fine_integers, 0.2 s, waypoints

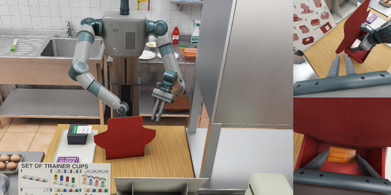R 700 26 28, 37 6 -93, 17 -99 0, 104. L 664 204 239, 43 -31 -84, -58 -81 0, 19. Base. Camera 2089 94 1264, -85 3 -53, 2 100 3
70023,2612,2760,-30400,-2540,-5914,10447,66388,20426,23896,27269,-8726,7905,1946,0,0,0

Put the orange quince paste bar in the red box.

69950,2586,2676,-30398,-2541,-5927,11447,66390,20461,23881,27322,-8665,7927,1946,6,-22,5
